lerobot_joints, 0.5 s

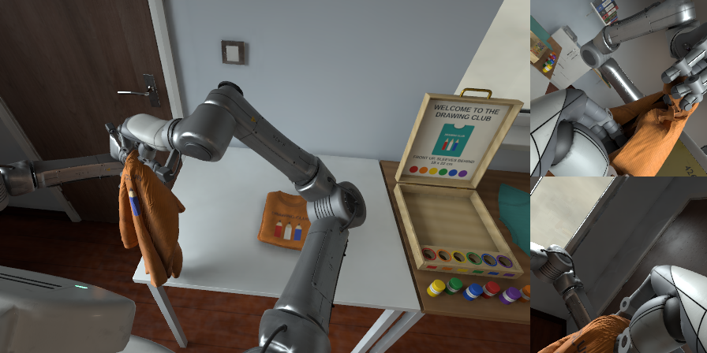R joints 79 35 -28 112 -102 68 -160, 467 104 442, 17 47 -87, 30 82 50, 0, tips 17 41 135, 27 54 136, 8 57 136, -11 52 132. L joints 72 57 -81 89 -3 91 164, 457 126 337, -99 -10 0, -10 99 0, 29, tips 15 -27 134, 25 -73 135, 6 -71 135, -11 -71 131. Torso joints 633. Base. Camera 25 -223 863, 71 7 -70, 13 -99 4
{"right_j1.pos": 78.8, "right_j2.pos": 34.8, "right_j3.pos": -27.6, "right_j4.pos": 112.1, "right_j5.pos": -101.7, "right_j6.pos": 68.3, "right_j7.pos": -160.1, "right_grip.pos": 0, "right_thumb_x.pos": 16.8, "right_thumb_y.pos": 40.7, "right_thumb_z.pos": 135.5, "right_index_x.pos": 26.9, "right_index_y.pos": 53.9, "right_index_z.pos": 135.6, "right_middle_x.pos": 8.2, "right_middle_y.pos": 56.8, "right_middle_z.pos": 136.4, "right_ring_x.pos": -11.0, "right_ring_y.pos": 51.5, "right_ring_z.pos": 131.7, "left_j1.pos": 71.5, "left_j2.pos": 57.0, "left_j3.pos": -80.5, "left_j4.pos": 88.8, "left_j5.pos": -2.6, "left_j6.pos": 90.7, "left_j7.pos": 164.5, "left_grip.pos": 28, "left_thumb_x.pos": 14.7, "left_thumb_y.pos": -26.6, "left_thumb_z.pos": 133.7, "left_index_x.pos": 24.6, "left_index_y.pos": -72.6, "left_index_z.pos": 135.2, "left_middle_x.pos": 6.2, "left_middle_y.pos": -70.7, "left_middle_z.pos": 135.4, "left_ring_x.pos": -11.1, "left_ring_y.pos": -71.2, "left_ring_z.pos": 131.3, "t1.pos": 633.0, "forward.pos": 0.0, "left.pos": 0.0, "turn_left.pos": 0.0}

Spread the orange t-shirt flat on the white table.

{"right_j1.pos": 78.8, "right_j2.pos": 34.8, "right_j3.pos": -27.6, "right_j4.pos": 112.1, "right_j5.pos": -101.6, "right_j6.pos": 68.4, "right_j7.pos": -160.1, "right_grip.pos": 0, "right_thumb_x.pos": 21.8, "right_thumb_y.pos": 76.6, "right_thumb_z.pos": 118.5, "right_index_x.pos": 19.4, "right_index_y.pos": 34.3, "right_index_z.pos": 126.8, "right_middle_x.pos": 6.0, "right_middle_y.pos": 44.8, "right_middle_z.pos": 130.1, "right_ring_x.pos": -11.0, "right_ring_y.pos": 51.8, "right_ring_z.pos": 131.6, "left_j1.pos": 71.5, "left_j2.pos": 57.0, "left_j3.pos": -80.5, "left_j4.pos": 88.8, "left_j5.pos": -2.6, "left_j6.pos": 90.7, "left_j7.pos": 164.5, "left_grip.pos": 14, "left_thumb_x.pos": 16.1, "left_thumb_y.pos": -33.2, "left_thumb_z.pos": 133.8, "left_index_x.pos": 24.6, "left_index_y.pos": -64.9, "left_index_z.pos": 135.3, "left_middle_x.pos": 6.2, "left_middle_y.pos": -61.0, "left_middle_z.pos": 135.5, "left_ring_x.pos": -11.1, "left_ring_y.pos": -61.5, "left_ring_z.pos": 131.4, "t1.pos": 633.0, "forward.pos": -0.2, "left.pos": 0.1, "turn_left.pos": 0.0}
